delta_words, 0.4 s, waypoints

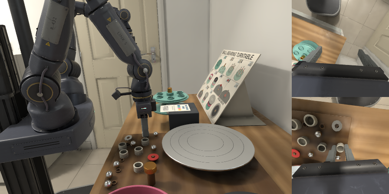R -28 300 602, 0 100 0, -10 0 100, 25. L -106 62 1107, 0 100 0, -20 0 98, 110. Base. Camera 329, -2 28 96, 100 8 0

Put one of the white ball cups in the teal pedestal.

R right 2 up 16 away 3 tipaway 0 close 25 L right 0 B500500500
